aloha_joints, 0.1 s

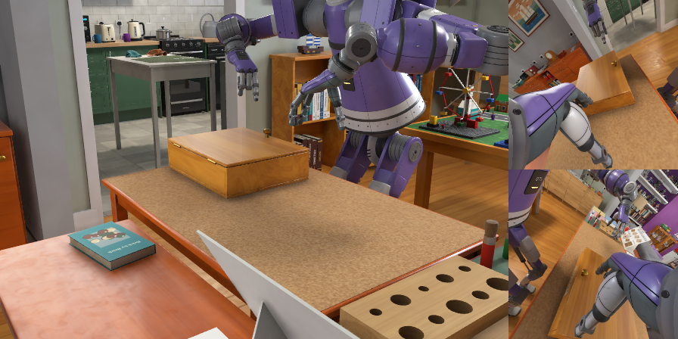R joints 10 79 8 143 99 -63 -33, 281 -188 987, 1 1 -100, 17 99 1, 71, tips 15 -12 123, 15 105 124, 7 44 74, -10 40 66. L joints 34 78 -15 131 97 -62 -31, 349 218 978, 0 0 -100, -33 94 0, 96, tips 15 12 123, 21 -104 125, 4 -106 125, -13 -107 122. Torso joints 454. Base. Camera 1166 1122 1239, -54 -78 -30, -82 57 -1
[0.597, 1.363, -0.256, 2.283, 1.695, -1.091, -0.545, 1.00, 0.015, 0.012, 0.123, 0.021, -0.104, 0.125, 0.004, -0.106, 0.125, -0.013, -0.107, 0.122, 0.172, 1.385, 0.148, 2.502, 1.726, -1.094, -0.583, 0.74, 0.015, -0.012, 0.123, 0.015, 0.105, 0.124, 0.007, 0.044, 0.074, -0.010, 0.040, 0.066, 0.454, 0.000, 0.000, 0.000]

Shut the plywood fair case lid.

[0.597, 1.364, -0.255, 2.284, 1.695, -1.091, -0.544, 1.00, 0.016, 0.013, 0.123, 0.021, -0.105, 0.125, 0.004, -0.107, 0.125, -0.013, -0.107, 0.121, -0.011, 1.241, 0.439, 2.490, 1.741, -1.266, -0.613, 0.74, 0.015, -0.012, 0.123, 0.015, 0.105, 0.124, 0.007, 0.044, 0.073, -0.010, 0.040, 0.065, 0.454, 0.000, 0.000, 0.000]
